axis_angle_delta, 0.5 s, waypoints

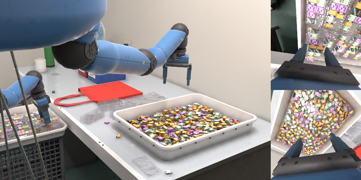R 700 -441 997, 0 0 -100, 0 100 0, 94. L 665 200 763, 13 -12 -98, 71 71 1, 61. Camera -667 -524 1410, 93 18 -32, 20 -98 2

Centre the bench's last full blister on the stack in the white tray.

right position: 0.0 0.0 0.0
left position: -0.1 0.0 -2.4; rotation: -0.27 0.96 -0.01 0.6; gripper: 5.3
